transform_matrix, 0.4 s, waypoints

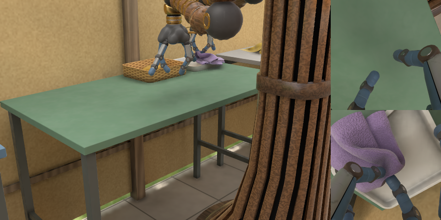R 725 -405 81, 7 0 -100, 99 9 7, 3, tips 0 -14 176, 115 0 177, 5 8 173, -126 0 173. L 392 107 121, 0 0 -100, -98 -19 0, 45, tips 0 32 179, 146 0 157, 0 -32 179, -146 0 158. Base. Camera -675 1120 459, 70 -63 -33, -67 -74 -2
right matrix: -0.087 0.994 0.066 0.725 0.996 0.087 0.001 -0.405 -0.005 0.066 -0.998 0.081; gripper: 0.003; thumb: 0.000 -0.014 0.176; index: 0.115 0.000 0.177; middle: 0.005 0.008 0.173; ring: -0.126 0.000 0.173
left matrix: 0.194 -0.981 0.000 0.392 -0.981 -0.194 0.003 0.107 -0.003 0.000 -1.000 0.121; gripper: 0.045; thumb: 0.000 0.032 0.179; index: 0.146 0.000 0.157; middle: 0.000 -0.032 0.179; ring: -0.146 0.000 0.158
base: 0.000 0.000 0.000

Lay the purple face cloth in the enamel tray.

right matrix: -0.085 0.993 0.078 0.783 0.996 0.085 0.003 -0.405 -0.003 0.078 -0.997 0.058; gripper: 0.000; thumb: 0.000 0.000 0.166; index: 0.116 0.000 0.177; middle: 0.000 -0.010 0.160; ring: -0.129 0.000 0.171
left matrix: 0.196 -0.981 0.002 0.392 -0.981 -0.196 0.002 0.107 -0.002 -0.003 -1.000 0.121; index: 0.146 0.000 0.158
base: -0.001 -0.001 0.001
